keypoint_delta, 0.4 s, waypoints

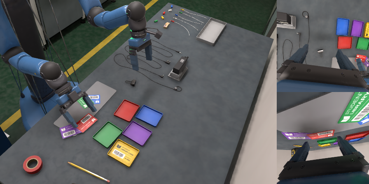R -163 812 577, 58 68 -45, 61 1 79, 94. L 69 702 806, 19 95 -26, -59 -10 -80, 94. Camera 851, 5 74 67, 100 -7 0

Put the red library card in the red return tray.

R502509498499501502499501502 L500500500
